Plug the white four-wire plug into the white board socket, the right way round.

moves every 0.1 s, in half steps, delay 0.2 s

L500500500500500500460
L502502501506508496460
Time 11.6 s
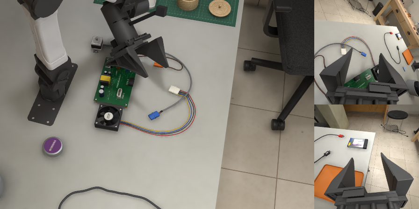C559 R455765263587548507513491401075 L507767431547549426432466435075

L503506499514520489462
L504508500525536481500
L506512501534548476500
L506514501540556473500
L506514501544560470500
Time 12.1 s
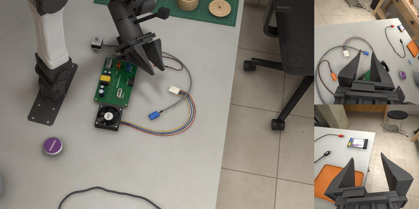C559 R455765263587548507513491401075 L508768431540554425420480443031

L508514502544564468500
L508516502544566468500
L508516502541568471500
L508516502536570471500
L509514504534572472500
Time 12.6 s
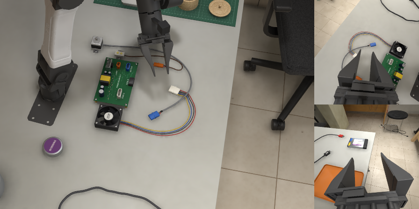C559 R455765263587548507513491401075 L510772432519572433402516489031

L507514503534574472500
L509514504534574472500
L511514505534572472500
L513516504532574476500
L515518505531576477500
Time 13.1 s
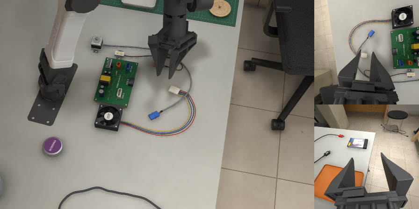C559 R455765263587548507513491401075 L513775432503587450420532551031

L517518506528578478500
L517520506528578480500
L519520507528578483500
L521518508528578484500
L523516507526576488500
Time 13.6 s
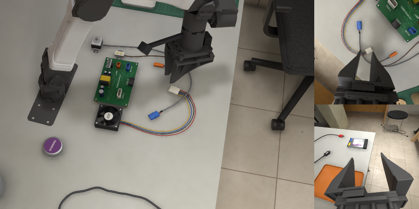C559 R455765263587548507513491401075 L517780434496596473473525593031

L522514504525572490500
L518514504522562491500
L513514504518552491500
L507516503512538495500
L504518502508524497500
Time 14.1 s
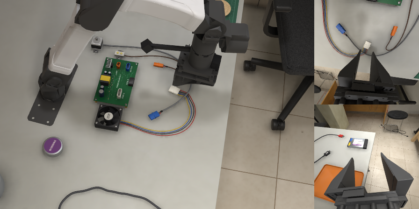C559 R455765263587548507513491401075 L522784435497600497534504594031

L503516499
L503512499
hold
L501504503
hold
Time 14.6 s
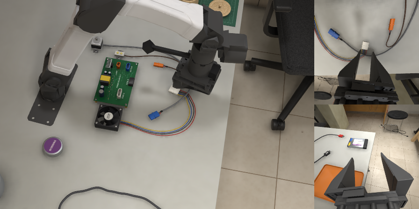C559 R455765263587548507513491401075 L522787435498600501543500590031

hold
L500502500
L502512496500502500500
L502522492
L502532492501502498500
L501536494503502499500
L500532496
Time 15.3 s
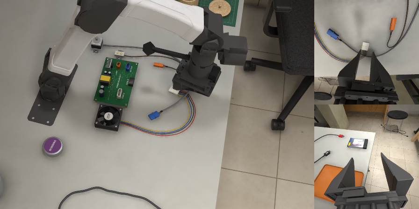C559 R455765263587548507513491401075 L523789434498600501544500590031

L499522497
L501514498
L501508498
hold
L500502500
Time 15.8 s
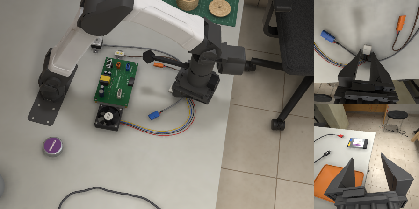C559 R455765263587548507513491401075 L523795433499600502545499589031

hold
hold
L500502500
L500504500
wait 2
L499504502500500500497
hold
L500504500500500500497
hold
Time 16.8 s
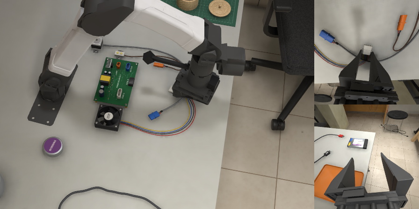C559 R455765263587548507513491401075 L523795433499600502545499589028

L500504500500500500497
hold
L500504500500502500497
hold
L500504500500500500497
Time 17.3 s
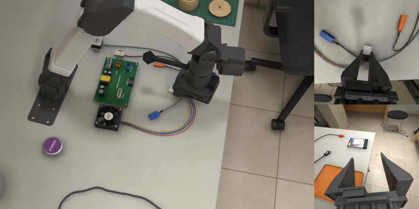C559 R455765263587548507513491401075 L523796433499600502545499589021

hold
L496494498
L490478497500496500496
L479458497500492500508
L465440490500488500500
L443446485498480499500
L418472480499472497500
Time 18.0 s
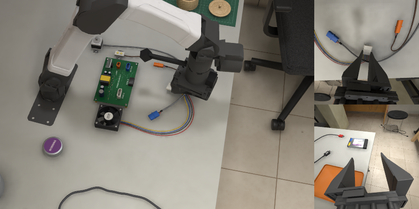C559 R455765263587548507513491401075 L520790433499600501542499591020

L414504480499470497500
L424526483498474499500
L444534488498482499500
L462532491498488499500
L478522494
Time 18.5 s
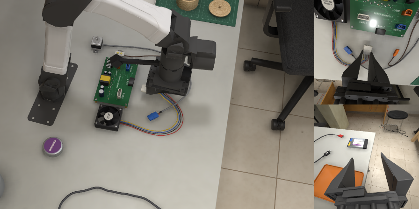C559 R455765263587548507513491401075 L503788429500600500523500597020

L490512497
hold
L498502499
hold
L499500497
hold
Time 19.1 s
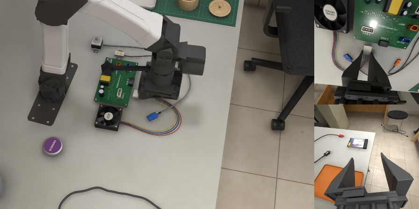C559 R455765263587548507513491401075 L499792428500600500519500598020

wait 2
L497508496499500497500
L495516497498502495500
L492516498498502495500
L491512500
L488506501
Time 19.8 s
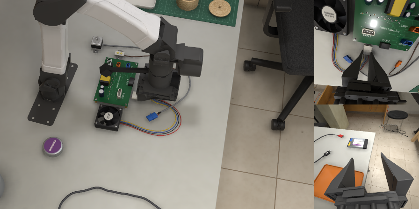C559 R455765263587548507513491401075 L498794427502600499520500598020

L484502501
L483488503
L483476503
L481474502
L474478503499500502508
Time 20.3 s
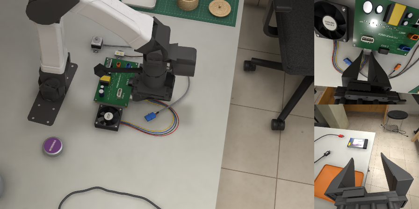C559 R455765263587548507513491401075 L495793428503600499520500598021

L467482504
L462484506
L457490506
L457494506
L462496506
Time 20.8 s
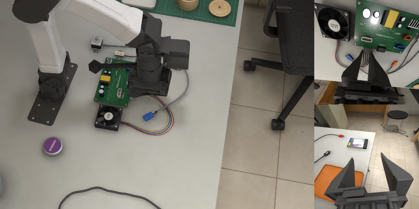C559 R455765263587548507513491401075 L493789428507600498520500598021

hold
hold
hold
hold
L474498503
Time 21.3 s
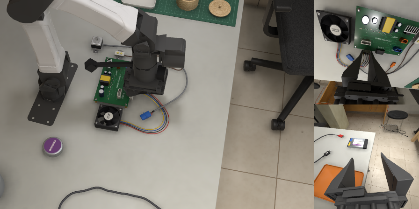C559 R455765263587548507513491401075 L491789429507600498520500598021

hold
L474498503
hold
L473498505
L471498504
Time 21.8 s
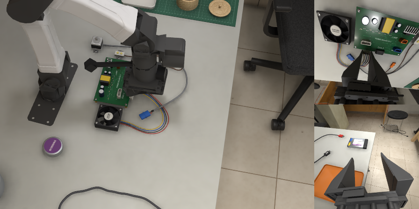C559 R455765263587548507513491401075 L491789429507600498520500598021

hold
hold
hold
hold
L480498504502500510490
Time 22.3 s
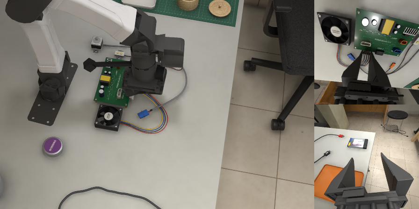C559 R455765263587548507513491401075 L491789429507600498520500598021

L486498502
L494500499
L500498500
L497484501506498505500
L492468503513496502500
L482460505515496501500
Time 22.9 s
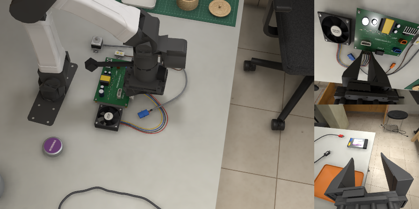C559 R455765263587548507513491401075 L491789429505600499520501598020

L474462503515496501500
L469476500512496499500
L471492499507498499500
L478500500
L487502500
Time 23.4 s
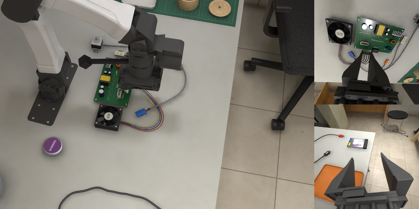C559 R455765263587548507513491401075 L487782429504600509517491598020

hold
L496500500
hold
hold
hold
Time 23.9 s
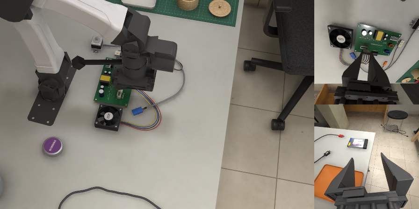C559 R455765263587548507513491401075 L484782429504599510517490598020

hold
L496502498503500504500
L494506495504500506500
L494510495501500507500
L495512496502500505500
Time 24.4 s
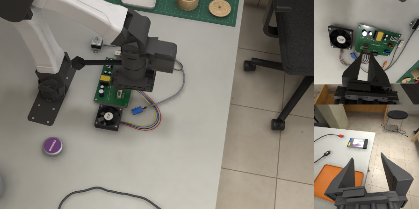C559 R455765263587548507513491401075 L484782428503599511517489598020

L492510494
L490506493
L487502494499500502500
L484502492
L484500492497500505500
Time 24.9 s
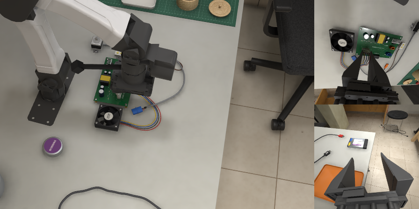C559 R455765263587548507513491401075 L482784427500599512518488598020

L486500491496500509500
L490502493494498517500
L492502494490498524500
L498502495489500532500
L502504496486500538500
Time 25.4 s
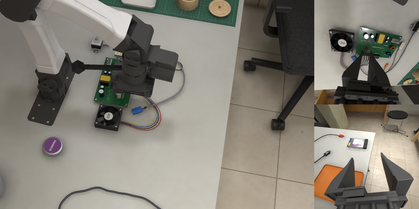C559 R455765263587548507513491401075 L482784427495599512518489598020

L505504498486500533500
L505504498490500526500
L504502497493500514500
hold
L502502496
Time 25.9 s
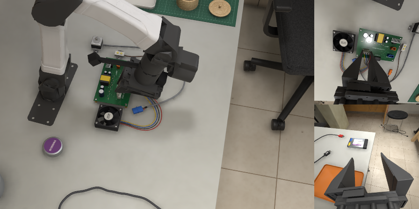C559 R455765263587548507513491401075 L483784428473596506520500598020

hold
L502504496
L502508496
L502514496
L502520496
L502522496
L502522496
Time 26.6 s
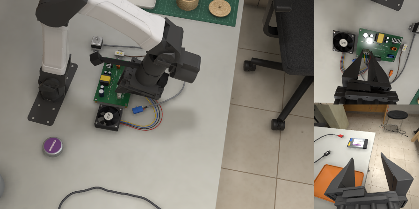C559 R455765263587548507513491401075 L483785428473596505520500598020

L502522496
L504520495
L506520496
hold
hold
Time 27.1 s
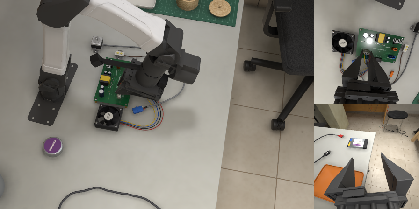C559 R455765263587548507513491401075 L483787428472596505520500598020

L506518496
L506522496
L507522495
L507524495
hold
hold
L506508496
L506496496
L507494495
hold
L504498497
hold
hold
L500500500500500500500
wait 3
L500500500500500500516
hold
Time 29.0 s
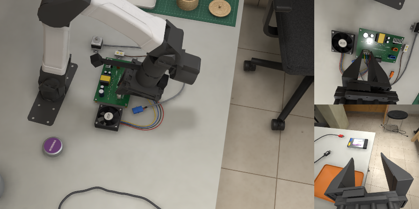C559 R455765263587548507513491401075 L483786428472596506520500598020

hold
hold
L501494498498500499500
L500478496
L500462496497500496500
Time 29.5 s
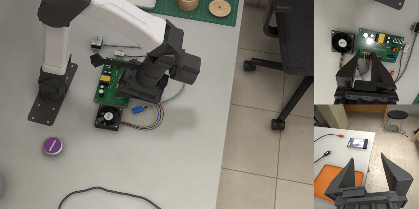C559 R455765263587548507513491401075 L483786428472596505520500598036

L500448500497500492500
L504442500496500485500
L512440497495500478500
L525446494494500471500
L536456491492500465500
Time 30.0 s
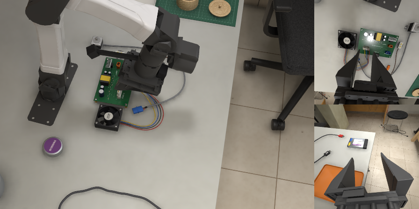C559 R455765263587548507513491401075 L485775428481598503520501598036

L542466491492500465500
L542478491494500471500
L532488493496500480500
L519494498498500490500
hold
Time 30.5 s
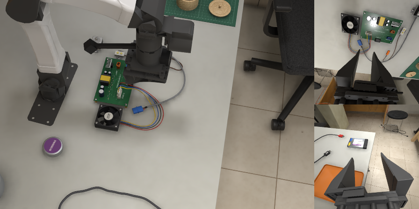C559 R455765263587548507513491401075 L493768426505600499520500598036

L503498499499500497500
hold
hold
hold
hold
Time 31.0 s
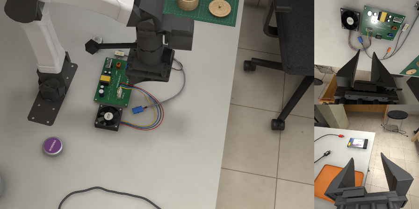C559 R455765263587548507513491401075 L494767426508600498520500598036

hold
hold
hold
hold
hold
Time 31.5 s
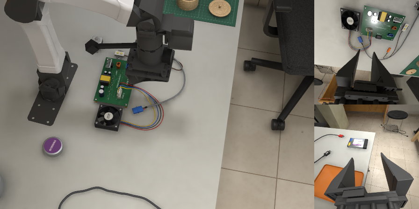C559 R455765263587548507513491401075 L494767426508600498520500598036

hold
hold
hold
hold
hold
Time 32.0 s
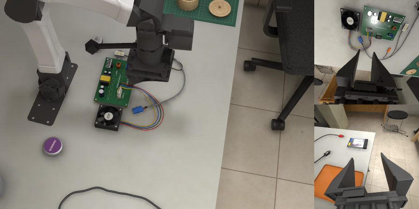C559 R455765263587548507513491401075 L494767426508600498520500598036

done
